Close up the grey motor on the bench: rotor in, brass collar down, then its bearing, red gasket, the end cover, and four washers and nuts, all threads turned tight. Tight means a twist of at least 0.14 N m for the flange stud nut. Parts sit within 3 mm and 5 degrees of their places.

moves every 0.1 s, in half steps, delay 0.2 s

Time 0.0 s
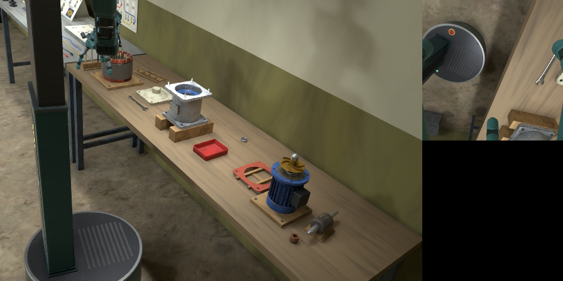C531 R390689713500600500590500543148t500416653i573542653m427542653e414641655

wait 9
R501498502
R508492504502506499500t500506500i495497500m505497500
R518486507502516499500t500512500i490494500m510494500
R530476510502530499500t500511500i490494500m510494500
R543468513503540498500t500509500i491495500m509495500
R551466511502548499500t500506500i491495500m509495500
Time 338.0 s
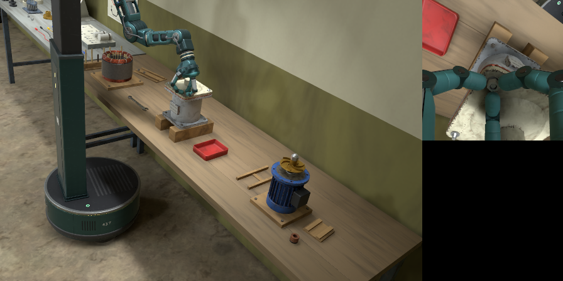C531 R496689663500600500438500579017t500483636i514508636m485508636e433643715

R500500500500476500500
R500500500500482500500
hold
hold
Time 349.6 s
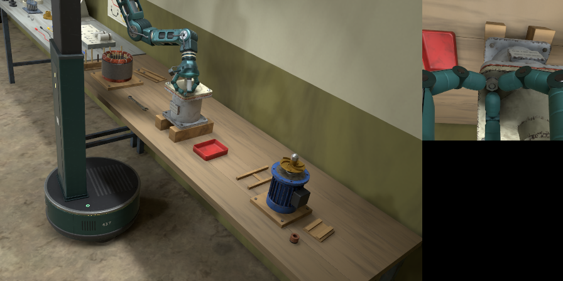C531 R496689663500600501468499595018t500482636i514508636m485509637e437641715

hold
hold
hold
R498500501500502500500t500505500i497498500m504497499
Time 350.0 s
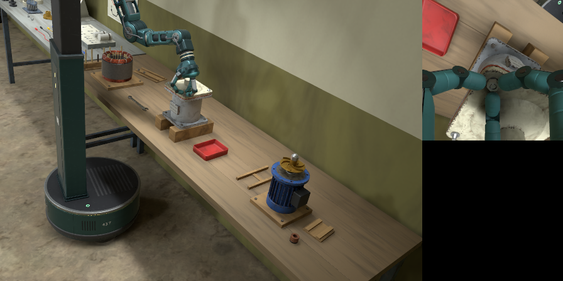C531 R496689663501600500438500579018t500482636i514508636m485509637e433643715

R498500501500512500500
R498500501501550502500t500505500i496498500m505497499
R500500500501588502500t500504500i496498500m504498500
R501502502500606503500t500499500i500500501m504498500
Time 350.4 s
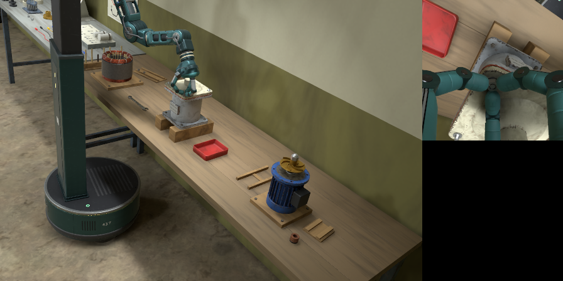C531 R496689663501600500441500581012t500486636i512507636m487507636e433643715

R501502502498610501500t500502498i497498498m503498498
R501502502500612500500t500503497i496498496m504498496
R500502500501612502500m503498497
R500502500501610502500i496498497
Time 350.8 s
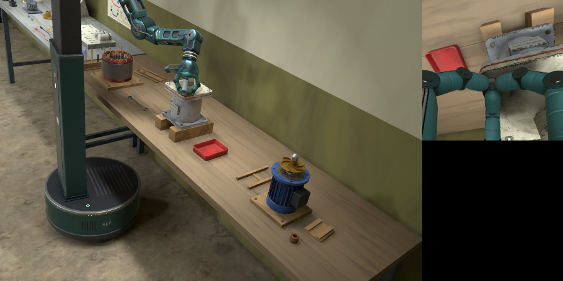C531 R496689663500600501510499599010t500486637i511507637m490506637e441638714

R500502500498606501500m504498497
R500500500498592501500t500504498i495497497m505497497
R500502500501578502500m506497496
R500502500503568500500t500505497i494496496
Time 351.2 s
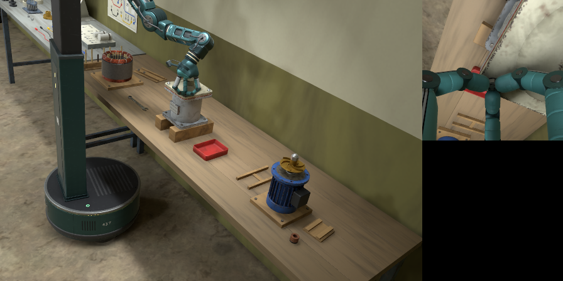C531 R496689663500600500585500553009t500487636i511506636m489506636e453625707

R498500501500546500500m507496495
R498500501500520500500t500506496i492495495
Ri492495494m508495494
Rt500507496i491495494m509495493
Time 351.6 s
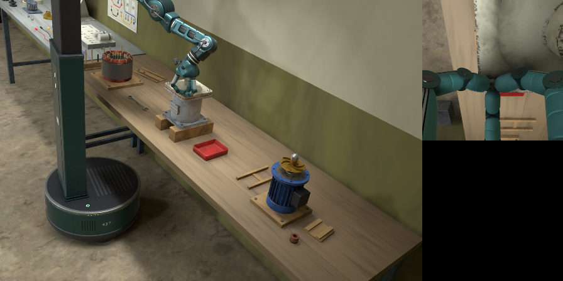C531 R496689663500600500599500516009t500487636i511506636m489506636e461611700

Ri492495494
R498502501500498500500t500503498i496498497m504498497
R500500500500496500500t500499500i501500500m501500500
R501500502500474500500t500498500m499501500
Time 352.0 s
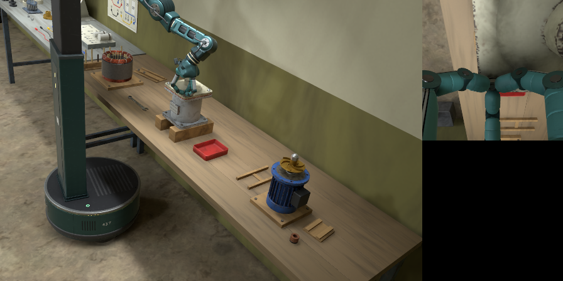C531 R496689663500600501599500514008t500487636i511506636m489506636e461610699

R501502502500446500500t500497500i502501500m498501500
R498502501500430500500t500497500i503502500m497502500
R500500500499416498500t500497500
R500500500499400498500t500499500
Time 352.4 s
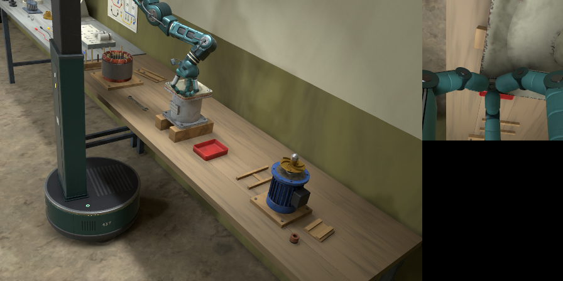C531 R496689663500600501592499540012t500485636i512507636m488507636e458617703

R498500501497392500500m498501500
R498500501497390500500i501501501
R498500501500388500500t500500501
R497500500500390500500
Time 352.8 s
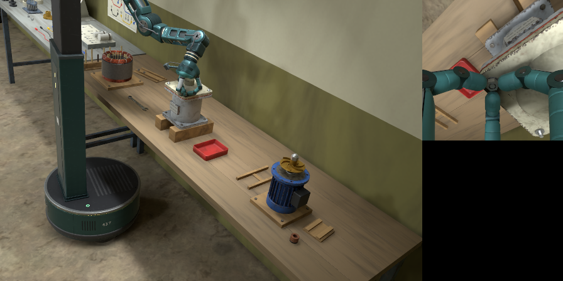C531 R496689663500600501540499591016t500483636i514508636m486508636e448632711

R499500498499390498500
R499500498499392498500m500500501
R499500498499422498500
hold
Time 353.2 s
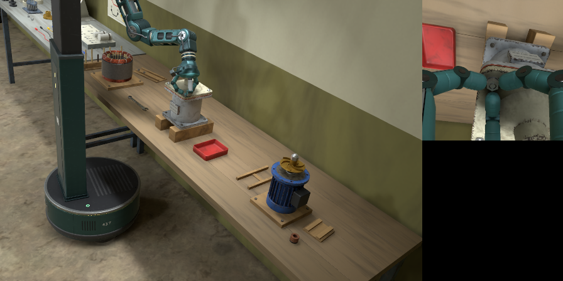C531 R496689663500600501460499591018t500483637i515508636m485509636e436641715

R500500500500494500500
hold
Rt500501500i499499500m501499500
Rt500505500i496498500m505497500
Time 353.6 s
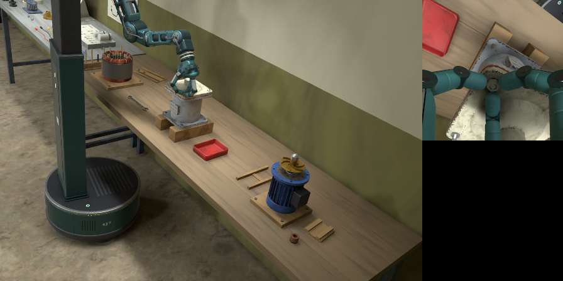C531 R496689663500600500439500579018t500483637i515508636m485509637e433643715

R498500501500504500500
R498500501501536502500t500505500i496497500m505497500
R498502501501580502500t500500499i499500500
R501502502500604500500t500504497i495497497m505497496
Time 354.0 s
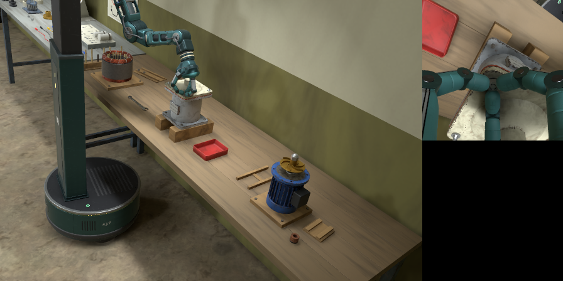C531 R496689663500600500442500582010t500487637i512507637m489507637e433643715

R501502502500610500500t500508493i489494491m511493490
R500502500500610500500t500513490i484491486m516491485
R500500500500610503500
R500500500500612503500t500512491
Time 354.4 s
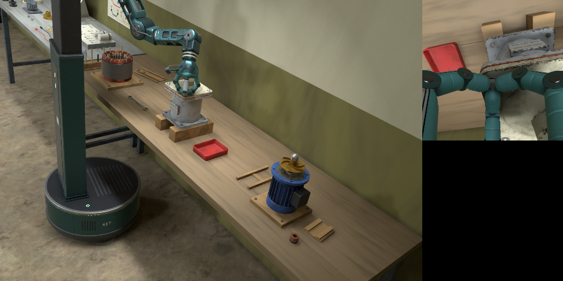C531 R496689663501600501514499599008t500487636i511506636m490506637e440639714

R501500502500612500500
R500500500500598500500
R500500500501578502500
R501500502500568500500
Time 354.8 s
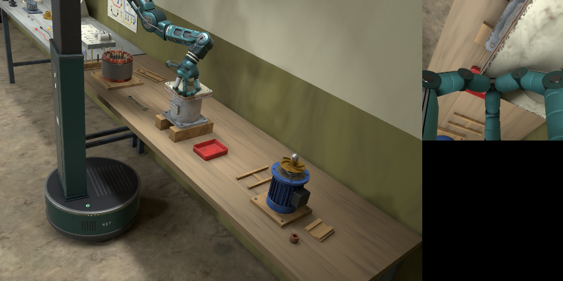C531 R496689663501600500582499557008t500488636i511506636m490506636e453626708

R501500502500554500500t500511492i486491488m515491487
R501500502500530500500t500508495i489493492m511493491
Rt500510493i488493490m513492489
Rt500509494i489493491m512493490
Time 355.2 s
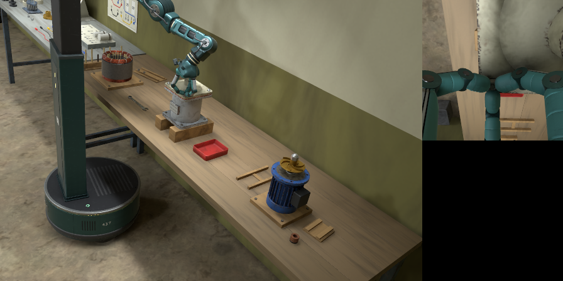C531 R496689663500600500599500515008t500488636i511506636m490506636e461611700

Rt500510493i487492489m513492488
R501500502500498500500t500506496i492495494m508495494
R500500503500496500500t500501499i498499499m502499499
R501500502500484500500t500499500i501500500m499500500
R501500502500458500500t500498500i502501500m499501500
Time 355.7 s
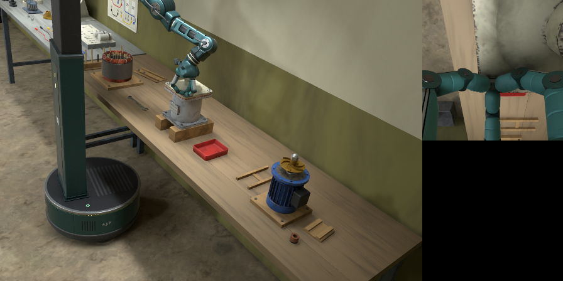C531 R496689663500600500599500513008t500488636i511506636m490506636e462609699

R498500501500436500500t500498500i502501500m498501500
R498500501500420500500t500497500i503502500m497502500
R501502502500404500500t500497500m497502500
R500502500500394500500
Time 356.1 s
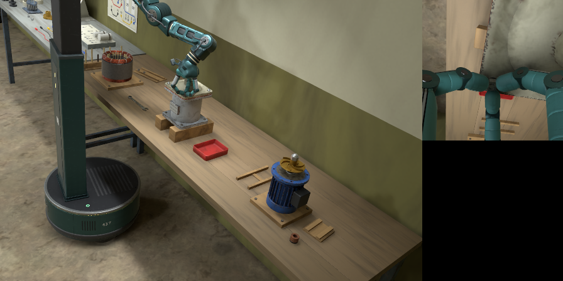C531 R496689663500600500594500534011t500486636i512507636m489506637e457619704

R497500500499390498500
R498500501499390498500
R498500501499390498500
R497500500500390500500
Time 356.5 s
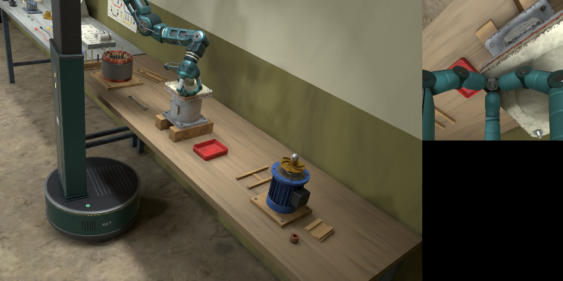C531 R497689663500600501538499592017t500483636i514508636m486508637e446634712

R497500500500390500500
R499500498499408498500
R500498497499450498500
R499500498499484498500
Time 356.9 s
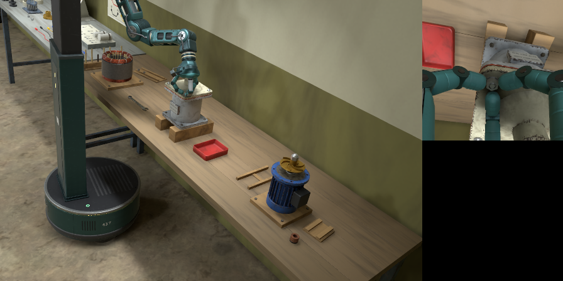C531 R496689663500600501458499591018t500483636i515508636m485508637e435642715

R500500500
hold
Rt500505500i496498500m504498500
R498500501501504502500m505497500
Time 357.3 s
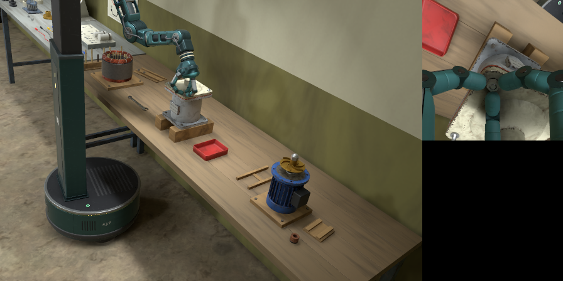C531 R496689663501600500438500579018t500483636i515508636m485508637e432643715

R498500501501522502500t500505500i496498500
R500500500500562500500t500504500i496498500m505497499
R501502502500596500500t500501499i498499498m503498498
R501502502501608502500t500504496i493496494m507496494
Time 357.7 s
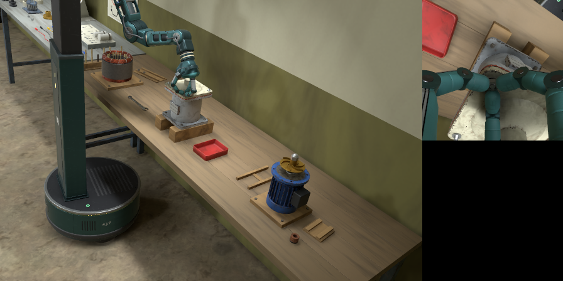C531 R496689663500600501444499583010t500487636i512507637m489506637e433643715

R501502502500610503500t500502497i496498496m504497496
R500502500500612503500
R500500500500612500500t500503498
R500500500500610500500t500504498i495497497m505497496
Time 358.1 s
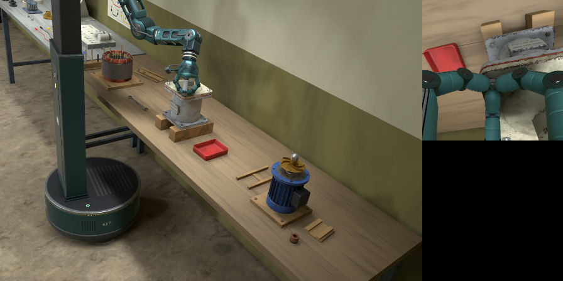C531 R496689663500600501516499599009t500487636i511506636m490506636e443637714

R500500500500602500500
R500500500500586503500t500505497i494496496m507496495
R500500500501572502500
R500500500500562500500t500506496i493495495m508495494
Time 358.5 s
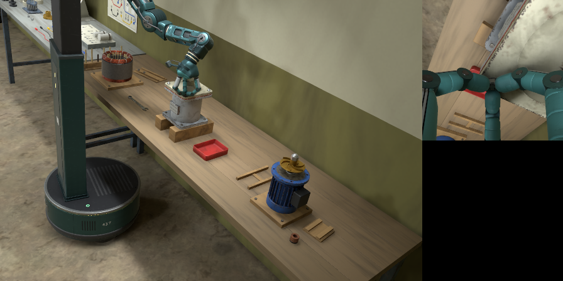C531 R496689663501600500583499556009t500487636i511506636m490506636e454624706

R498500501500540500500
R498500501500516500500t500507496i491495494m509494493
hold
Rt500508495i490494493m510494492
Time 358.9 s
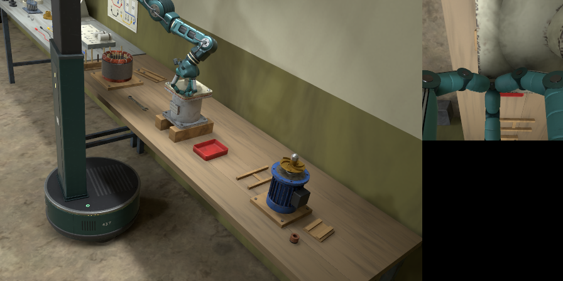C531 R496689663500600500599500515008t500487636i511506636m490506636e461610699

Rt500506496i492495494m509495493
R500500503500498500500t500502499i497498498m504498498
R500500503500492500500t500499500i501500500m499500500
R501502502500468500500t500498500i501501500
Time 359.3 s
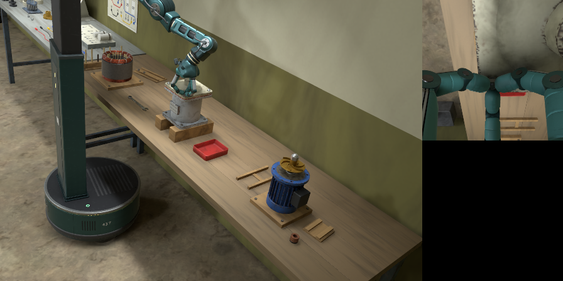C531 R496689663500600500599500514008t500487636i511506636m490506636e461610699

R501502502500442500500t500497500i502501500m498501500
R500500503500428500500t500497500i503502500m497502500
R498500501500412500500t500497500
R500502500499398498500t500499500m498501500
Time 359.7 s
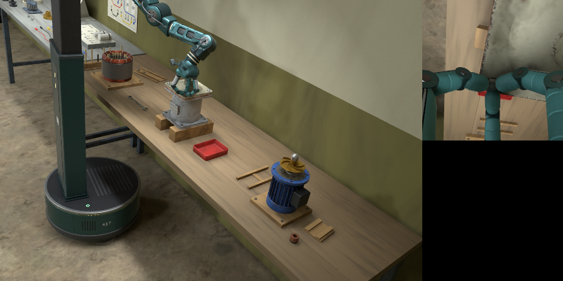C531 R496689663500600501593500536011t500485636i512507636m489506636e458618703

R500500500499392498500m498501500
R498500501499388498500
R497500500499388498500t500500501i501501501
R497500500500390500500
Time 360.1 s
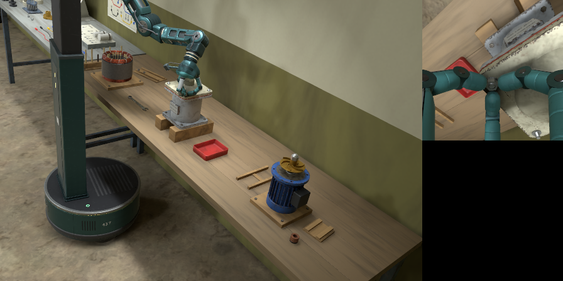C531 R497689663500600501537499593016t500483636i514508636m486508636e447633711

R499500498500390500500
R499500498499394498500
R499498498499432498500
R499500498499474498500
